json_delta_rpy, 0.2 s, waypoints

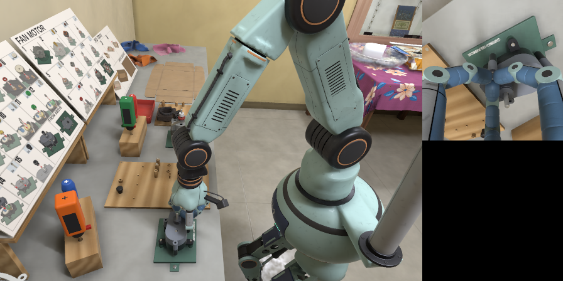R 351 85 69, 0 0 -100, 85 52 0, 3, tips 0 -9 133, 8 5 133, -9 5 133. Base. Camera 357 527 671, -9 -80 -60, -100 5 8

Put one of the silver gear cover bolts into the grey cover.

{"arm": {"position": {"x": -0.1, "y": 0.0, "z": 0.1}, "grip": 0.06, "thumb": {"thumb_x": 0.0, "thumb_y": -3.5, "thumb_z": 0.0}, "index": {"index_x": 3.0, "index_y": 1.5, "index_z": 0.0}, "middle": {"middle_x": -3.0, "middle_y": 1.5, "middle_z": 0.0}}, "base": {"forward": -0.1, "left": 0.0, "turn_left": 0.0}}
